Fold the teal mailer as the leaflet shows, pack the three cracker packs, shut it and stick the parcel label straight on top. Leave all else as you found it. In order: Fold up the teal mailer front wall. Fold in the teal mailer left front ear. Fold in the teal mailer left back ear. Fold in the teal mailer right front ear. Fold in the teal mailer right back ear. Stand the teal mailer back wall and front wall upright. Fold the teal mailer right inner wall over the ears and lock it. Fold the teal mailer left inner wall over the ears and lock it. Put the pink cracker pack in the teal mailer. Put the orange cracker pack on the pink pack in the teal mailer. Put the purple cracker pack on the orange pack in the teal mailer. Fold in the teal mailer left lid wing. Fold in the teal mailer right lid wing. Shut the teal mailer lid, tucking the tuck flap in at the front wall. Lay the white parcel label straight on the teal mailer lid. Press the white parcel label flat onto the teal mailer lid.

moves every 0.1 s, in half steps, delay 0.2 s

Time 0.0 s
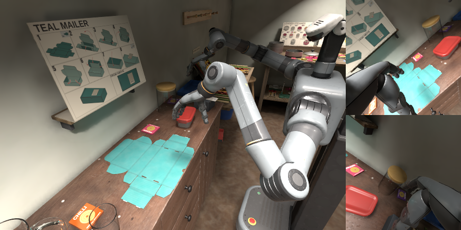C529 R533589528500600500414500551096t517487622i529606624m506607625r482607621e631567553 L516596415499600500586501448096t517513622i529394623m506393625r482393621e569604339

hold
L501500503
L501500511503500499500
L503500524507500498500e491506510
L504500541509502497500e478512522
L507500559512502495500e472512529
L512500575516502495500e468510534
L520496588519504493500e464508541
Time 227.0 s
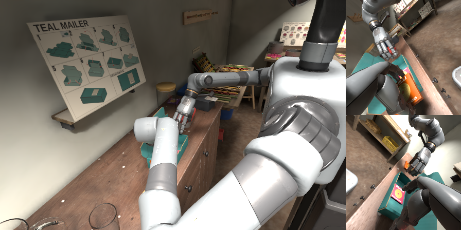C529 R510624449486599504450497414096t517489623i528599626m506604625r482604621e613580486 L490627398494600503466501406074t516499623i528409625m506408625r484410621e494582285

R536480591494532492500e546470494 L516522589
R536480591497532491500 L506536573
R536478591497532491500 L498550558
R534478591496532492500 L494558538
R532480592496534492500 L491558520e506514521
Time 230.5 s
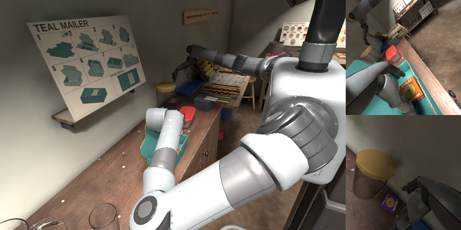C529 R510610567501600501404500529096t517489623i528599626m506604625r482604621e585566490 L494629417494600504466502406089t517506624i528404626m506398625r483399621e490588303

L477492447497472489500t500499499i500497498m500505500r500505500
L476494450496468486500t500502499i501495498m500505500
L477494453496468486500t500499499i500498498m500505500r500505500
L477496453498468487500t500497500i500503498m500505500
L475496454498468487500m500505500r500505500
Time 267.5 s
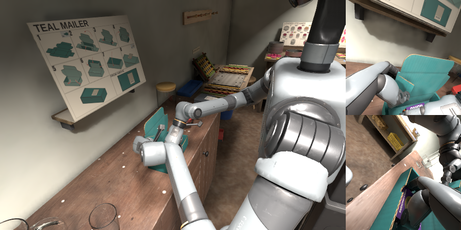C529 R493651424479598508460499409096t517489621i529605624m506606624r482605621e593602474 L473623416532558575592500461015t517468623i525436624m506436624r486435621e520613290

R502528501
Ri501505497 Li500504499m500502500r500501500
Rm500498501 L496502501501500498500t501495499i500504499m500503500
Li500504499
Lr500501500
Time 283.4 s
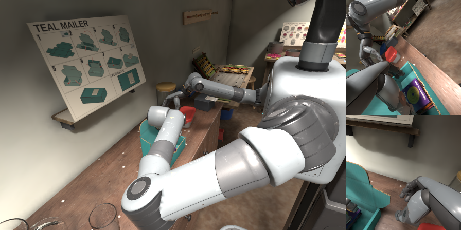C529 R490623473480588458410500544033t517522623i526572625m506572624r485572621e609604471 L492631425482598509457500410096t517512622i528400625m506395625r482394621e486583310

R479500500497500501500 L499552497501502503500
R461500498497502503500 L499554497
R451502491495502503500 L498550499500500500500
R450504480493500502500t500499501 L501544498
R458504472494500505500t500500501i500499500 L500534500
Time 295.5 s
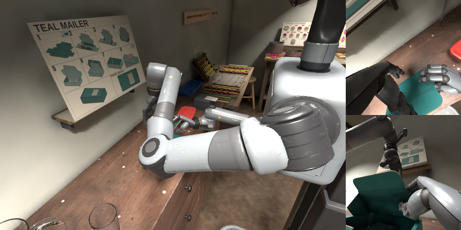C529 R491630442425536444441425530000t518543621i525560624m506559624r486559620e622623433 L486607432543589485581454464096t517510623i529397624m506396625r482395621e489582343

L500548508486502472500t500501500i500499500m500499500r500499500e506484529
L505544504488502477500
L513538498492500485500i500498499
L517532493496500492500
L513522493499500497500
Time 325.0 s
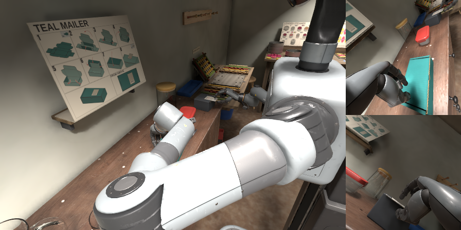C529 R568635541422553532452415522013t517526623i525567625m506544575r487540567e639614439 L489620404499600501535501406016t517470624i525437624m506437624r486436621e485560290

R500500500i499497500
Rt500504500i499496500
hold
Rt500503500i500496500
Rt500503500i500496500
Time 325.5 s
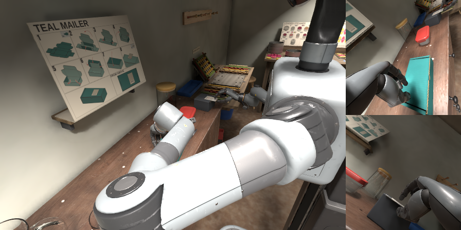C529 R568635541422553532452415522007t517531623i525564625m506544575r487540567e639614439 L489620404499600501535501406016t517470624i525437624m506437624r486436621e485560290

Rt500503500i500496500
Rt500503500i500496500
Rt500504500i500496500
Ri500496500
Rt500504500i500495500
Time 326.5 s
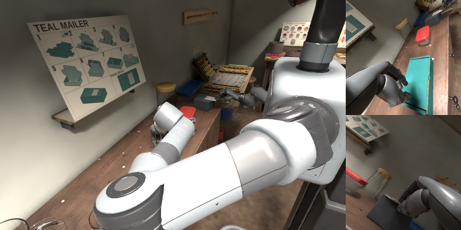C529 R569635541422553532452415522000t517538624i524556625m506544575r487540567e639614439 L489620404499600501535501406016t517470624i525437624m506437624r486436621e485560290

Rt501509496i499488495m500500497r500500497
Rt501511496m500500497r500500497
Rm500500497r500500497
Rm500500497r500500497
Ri499489496m500500497r500500497
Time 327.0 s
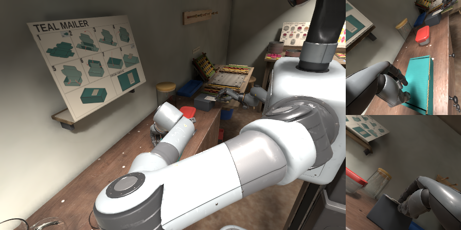C529 R568635541422553532452415522000t517539623i524553625m506544572r487540563e639614439 L489620404499600501535501406016t517470624i525437624m506437624r486436621e485560290

hold
R500496500m500500497r500501497
R503486499
R503476499m500500497
R503470499m500501498r500501499e519488500
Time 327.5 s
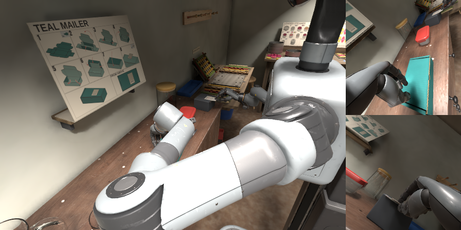C529 R568635541422553532452415522000t517539623i524553625m506544567r487541559e639614439 L489620404499600501535501406016t517470624i525437624m506437624r486436621e485560290

R502466501e518486502
R501466503t502504499i500494498m500501499r500501499e514488502
R499466502t502501500i500497499m500500501r500500501e512490502
R501468503m500499502r500500502e512490502
R504468499m500499503e515490500
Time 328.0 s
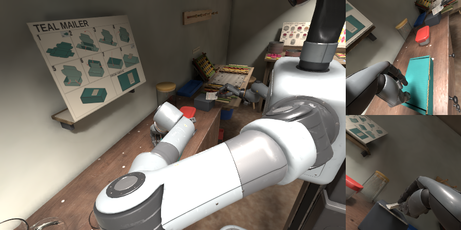C529 R569627541422553532452415522000t516542622i524551624m506545564r487542557e643611439 L489620404499600501535501406016t517470624i525437624m506437624r486436621e485559290

R503468497r500500502
R499468489
R493468477
R487472469
R484474465
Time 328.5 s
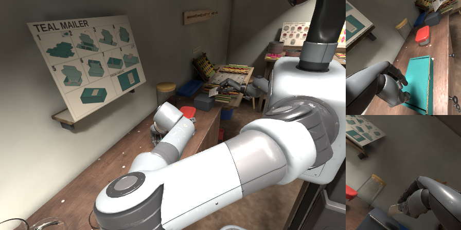C529 R569619540422553532451415522000t516541623i524551625m506544567r487542559e647609439 L489620404499600501535501406016t517470624i525437624m506437624r486436621e485560290

R488482473
R493492487t502503499i500496498
hold
hold
Rt502503499i500495498
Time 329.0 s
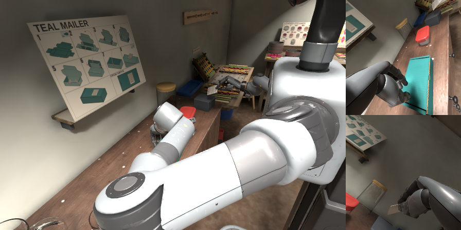C529 R566612533422553532451415522000t516541623i524551625m506544567r487542559e651607434 L489620404499600501535501406016t517470624i525437624m506437624r486436621e485560290

Rm500500499r500500499
R497500497t502504499
R482502484498500499500i500494498e508494494
R465502466496500499500r500500499e516490488
R449500450492500500500m500501499e519486485
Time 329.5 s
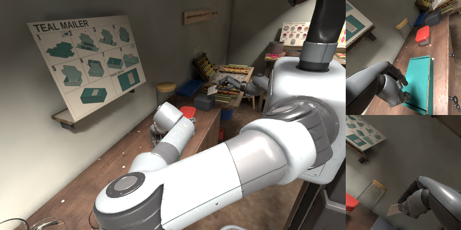C529 R566613533422553532452415522000t516541623i524552624m506544566r487542559e650608434 L489620404499600501535501406016t517470624i525437624m506437624r486436621e485560290

R440500439492500500500t502505499e523482488
R433500435492500498500i499493497m500500499r500500499
R429502432490498497500t502507498i499492497m500500499r500501499
R427502431490498499500i499491496
R428502429491500501500t503508497m500500499
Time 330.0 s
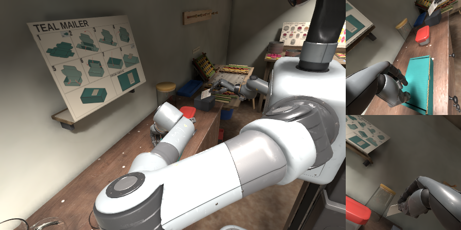C529 R552613519422556529451418528000t516541623i524551624m506545565r487542558e656603431 L489620404499600501535501406016t517470624i525437624m506437624r486436621e485560290

R431502426494504505500i499490496
R436506423495506509500e508456555
R441508423498510514500e487510515
R443508421501512517500e471558472
R444510417500514519500e459584437
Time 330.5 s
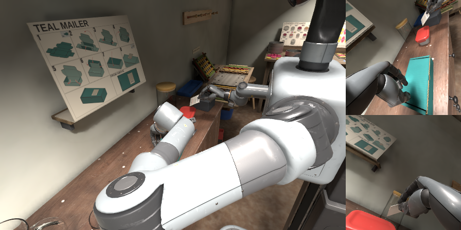C529 R533614499421556526453419535000t516542623i524551624m506545564r486543557e662589444 L489620404499600501535501406016t517470624i525437624m506437624r486436621e485560290

R443512415502514521500e446592412
R442510417502514521500e440582410
R442510417500514521500e441560433
R449510415498510520500e452540466
R456510413496504520500e462526486
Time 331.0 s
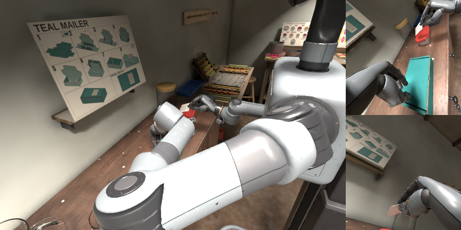C529 R517616477416541537474412539000t516541623i524550624m506545564r486543557e650609427 L489620404499600501535501406016t517470624i525437624m506437624r486436621e485560290

R465512411493496517500e471518497
R470512409489488513500e480512504
R476514409488482513500
R481514408486478512500
R483516409484478512500
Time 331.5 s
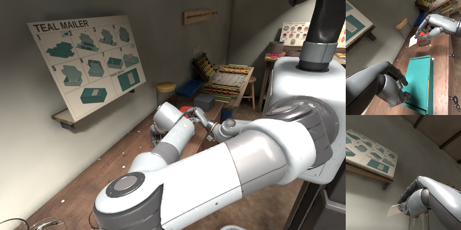C529 R506619453411529536489411545000t516541623i524550624m506545564r486543557e641617422 L489620404499600501535501406016t517470624i525437624m506437624r486436621e485560290

R484516411484478512500
R485524422486480510500
R487532435489484509500
R490536457492488506500
R495536475495492503500
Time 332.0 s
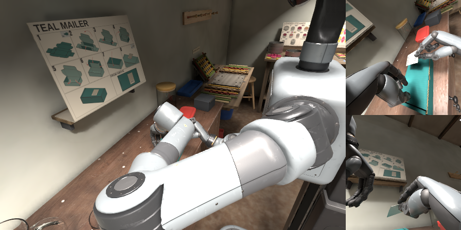C529 R501623428404522515489417555000t516541623i524550624m506545564r486543557e637619425 L489620404499600501535501406016t517470624i525437624m506437624r486436621e485560290

R497522489
R499508496
hold
hold
R496504505492502504500 L498506520507502504500
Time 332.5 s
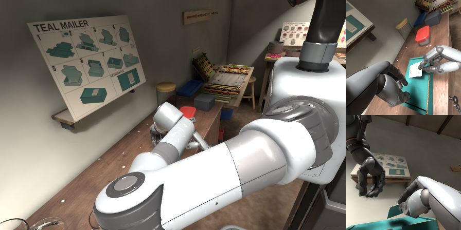C529 R499630421402519508488419557000t516541623i524550624m506545564r486543557e633620426 L489620404499600501535501406016t517470624i525437624m506437624r486436621e485560290

R493510508487502508500 L496514541516502509500
R491514508484502510500 L494522559524504512500
R491512508487504508500 L493526569528504511500
R494506505492502506500 L494526572530504512500e509570532
L495526570529504513500
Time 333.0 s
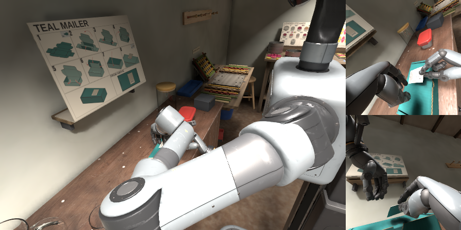C529 R498632422401515508493423564000t516541623i524550624m506545564r486543557e630621426 L488622412494599511533513407016t517470624i525437624m506437624r486436621e485567294

R502500501 L495524561525504512500
L497518549520504509500
L498510527513502506500
L500504508
hold
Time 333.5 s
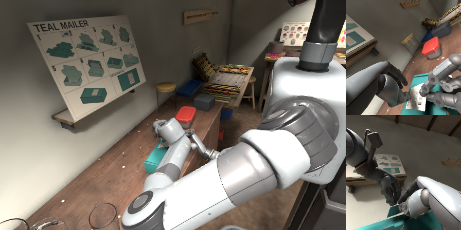C529 R498633423401513508496426567000t516541623i524550624m506545564r486543557e629622426 L487628431486593535528537412016t517470624i525437624m506437624r486436621e488584302

hold
R500502500 L500506500
R500504500 L500512500
R500504500 L498518499
R500504500 L498520499
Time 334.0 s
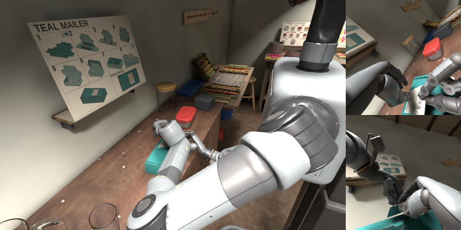C529 R498633423401513508495426567000t516541623i524550624m506545564r486543557e629622426 L487628432485592537528540413016t517470624i525437624m506437624r486436621e490587302

Re496500505 L500520500
L500520500
R500502500499500502500 L500518500
R501504498501500504500t504508497 L501520498
R500504500503500505500 Lt500502500
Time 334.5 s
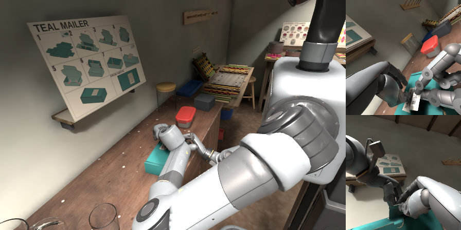C529 R498633423401513508496426567000t516541623i524550624m506545564r486543557e628622427 L486633432485592537528540413015t517469624i525437624m506437624r486436621e491590303

R499506502503500505500 Lt500504500
L497516503t500505501
Lt501506501
R498500499 Lt501507502
Lt501508502
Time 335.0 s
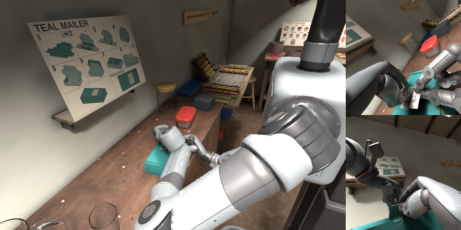C529 R498634423401509508499425566000t516542622i524551624m506545564r486543557e627622428 L487634431485592537528540413012t516466622i525437624m506437624r486436621e492591302

Rt503506498i499493497 Lt501508503
R497498501t501502499i500498499 L497514501t501509503
R497496503t500499500i500501500 Lt501509503
R498496506t500498500i500501500 Lt501510502
R500496506t500499500 Lt501510502
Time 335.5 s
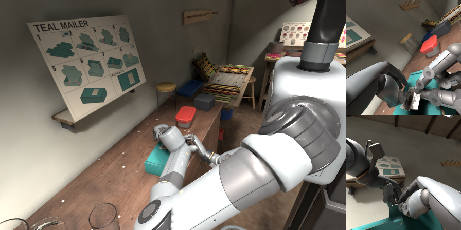C529 R498634423401509508499425566000t516542622i524551625m506545564r486543557e627622428 L487634432485592537527540413013t516467623i525437624m506437624r486436621e492590303

R500496506t500499500i500501500 Lt501511502
R498496506t500497500i500504500
R498498506t501492500i501509500m500499505r500498504 Lt501512502
Rt501490500m500498507r500499505
R504500501t501490501m500499507r500499505 Lt501512502
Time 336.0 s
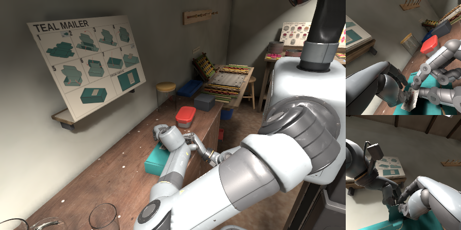C529 R498633424401509508499425566000t516538623i524553625m506545564r486543557e627622428 L486634432484591537527540413014t517467623i525437624m506437624r486436621e492590303

R509498497t501491501m500500506r500499505 Lt501513502
R511498493t502493501m500501504r500499504
R511496491m500501503r500499504
R515494492t504500500 Lt500511502
R521494492t505503500
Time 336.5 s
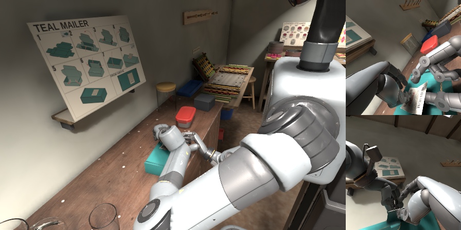C529 R499632424401509508499424566009t515526623i525561625m506543572r487541564e629622428 L486633432485591537527540413016t517469623i525437624m506437624r486436621e491590303

R524494491t504505500 Lt498510502
R521494492t504506500
R513496493t504508499 Lt496509502
Rt504509499
Rt504509499 Lt495509502
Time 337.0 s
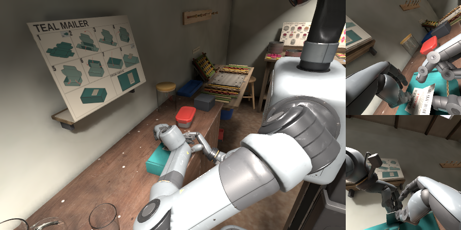C529 R504631422401509509499424565014t516522624i525561625m506544574r487540567e633620427 L487633432485592537527540413018t520471624i525437624m506437624r486436621e491590303

Rt502506499
Rt500503499
Lt497511501
R495502503t498500500
R492502504t498499500 Lt497511501
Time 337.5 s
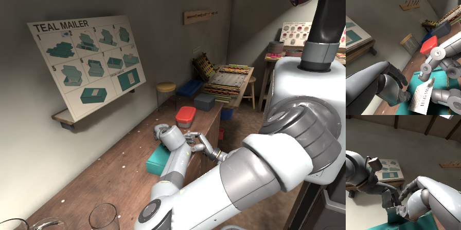C529 R505631421401509508499424566003t520533623i525561625m506544574r487540567e634620427 L487633432485591537527540413015t517469624i525437624m506437624r486436621e492590303

Rt498498500
Rt498498500
Rt499497501
Rt499498501 Lt497511501
Rt499498501
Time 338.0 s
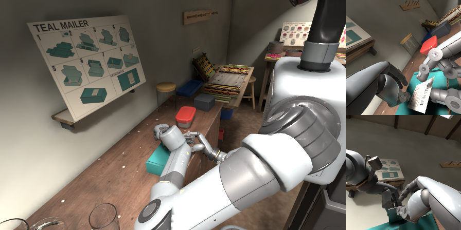C529 R505631422401509508499425566004t518532623i525561625m506544574r487540567e633620427 L487633432485591537527540413016t517469624i525437624m506437624r486436621e492590303

hold
Lt497512502
hold
L494516498
Rt501500500 L494506498
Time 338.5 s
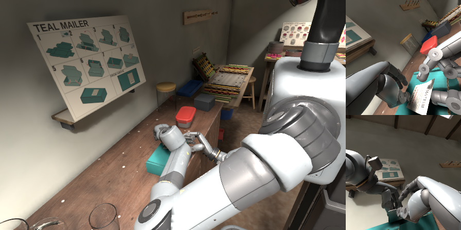C529 R505631422401509508499425566007t516529624i525561625m506544574r487540567e633620427 L487633432485591537527540413016t517469623i525437624m506437624r486436621e492591303

L492492498
L494480498
R500500500 L498476499t498506500
R499502502t500501499 L500482500t502494499
R498504506 L502492501t503490498e493488502
R496504505 Le496492501
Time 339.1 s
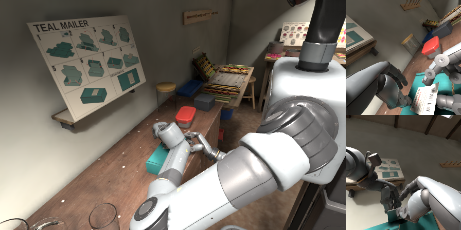C529 R504631422401509508498425566007t517529624i525561625m506544574r487540567e633620427 L486630432485592537528540413027t514480625i525437624m506437624r486436621e490588302

R494506505 Lt501495499
R494506505
R496504505
L500500500t500499500
hold
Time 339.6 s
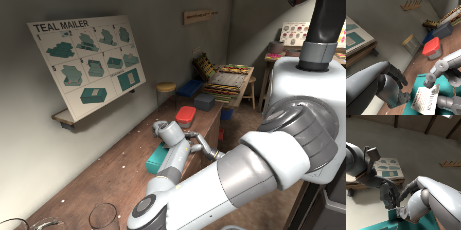C529 R503632423401509508498425566006t517530623i525561625m506544574r487540567e632620428 L486629432485592537528540413017t517471623i525437624m506437624r486436621e489587303

hold
Rt500499501
hold
R503498499
R503498497
